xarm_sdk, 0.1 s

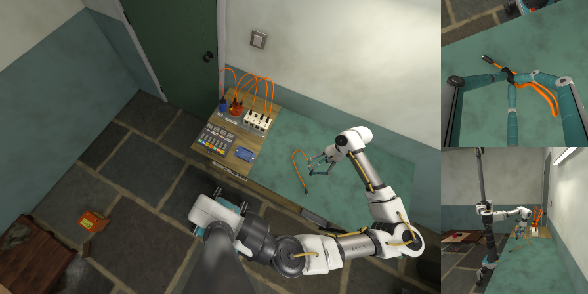R 476 -315 154, -31 8 -95, 75 64 -19, 12, tips 0 -20 200, 8 1 196, -8 0 196. Base. Camera 43 16 1068, 32 18 -93, 47 -88 -1
arm.set_servo_cartesian([476.3, -314.9, 153.6, -168.5, -14.7, 127.6])
arm.set_gripper_position(58)
arm.move_thumb(0.0, -20.2, 200.4)
arm.move_index(8.4, 0.6, 196.0)
arm.move_middle(-8.4, 0.2, 195.9)
base.move(0.0, 0.0, 0.0)

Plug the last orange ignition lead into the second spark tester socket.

arm.set_servo_cartesian([488.7, -268.1, 167.3, -176.6, -13.2, 139.5])
arm.set_gripper_position(57)
arm.move_thumb(0.0, -18.7, 199.8)
arm.move_index(-8.5, -3.3, 189.7)
arm.move_middle(8.6, -2.8, 189.6)
base.move(0.0, 0.1, 0.0)
